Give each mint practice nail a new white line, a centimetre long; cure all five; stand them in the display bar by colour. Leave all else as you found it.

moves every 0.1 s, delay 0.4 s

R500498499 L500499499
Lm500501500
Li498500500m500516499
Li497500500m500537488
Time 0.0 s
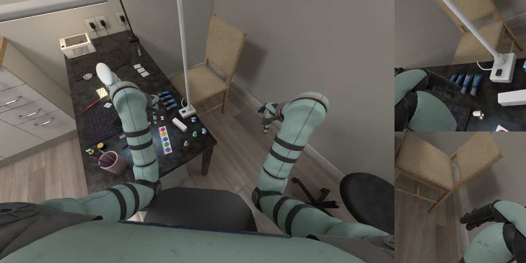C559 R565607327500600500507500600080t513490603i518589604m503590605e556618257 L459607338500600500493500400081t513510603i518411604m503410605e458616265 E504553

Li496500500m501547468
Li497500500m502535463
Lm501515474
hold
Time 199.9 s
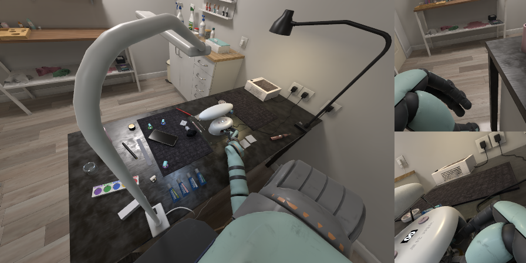C548 R560638385456534583588500547011t513522604i513555605m505537561e556627265 L386614244537582544576500436017t513476604i520446605m506446606e432620167 E460541

R511496480
R511495480
R507496488
hold
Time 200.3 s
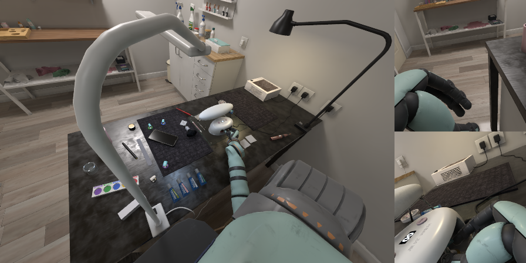C548 R561638384456535583588500547007t513525605i513554605m505537562e557627263 L386615244537582544576500436017t513476604i520446605m506446606e432620167 E460541

hold
hold
hold
R500487502498500499500t500505500i500495500
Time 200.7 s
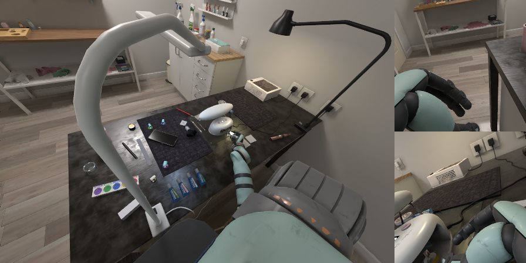C548 R565636377456535583588500547007t513525605i513553605m505537562e560626256 L386614244537582544576500436017t513476604i520446605m506446606e432620168 E460541

R499475505495500498500
R497464509493500496500t500505500i501495500e516499519
R496458512491499495500t500505500i501495500e526496529
R495460515488499494500t500505500i501495500e525493539
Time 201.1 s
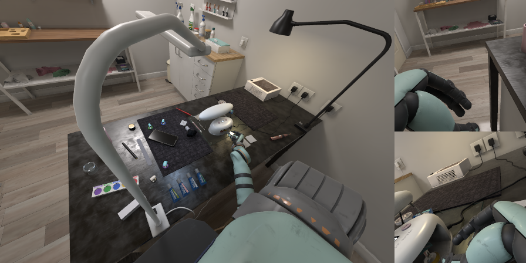C548 R565636377456535583588500547007t513525605i513553605m505537562e560626256 L386615244537582544576500436017t513476604i520446605m506446606e432620167 E460541

R495466517486500492500t500505500i501495500e512493546
R495479517485500492500t500502499i500497499
R494493517485499492500t500504498i500495498m500500498
R495507516487499492500t500505498i500494498m500500497
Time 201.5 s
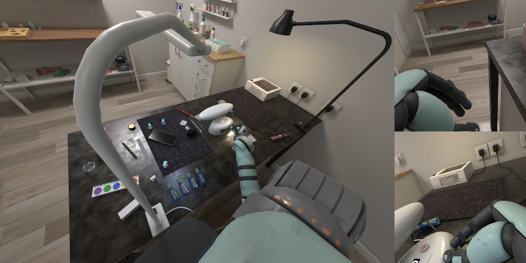C548 R563623380457545578588500548000t513531605i514548606m505537562e567625264 L386614244537582544576500436017t513476604i520446605m506446606e432620167 E460541

R496518514488500493500
R496519511491500495500t501506499
R497515508495500497500
R498510504t501505499i501499500
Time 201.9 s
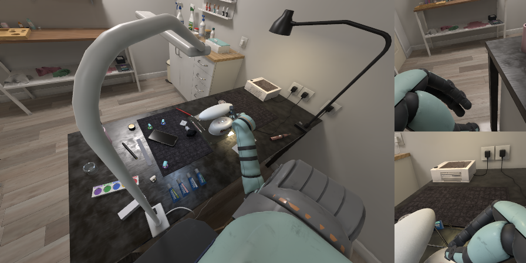C548 R561615388463566566587500549000t512533605i514542605m505537562e568622283 L386615244537582544577500436017t513476604i520446605m506446606e432620167 E460541

R499506502t500504499i501500500m500500501e503499501
R500505500t501505498i501498499
R500504499t500506498
R500502500t500505498i500498499
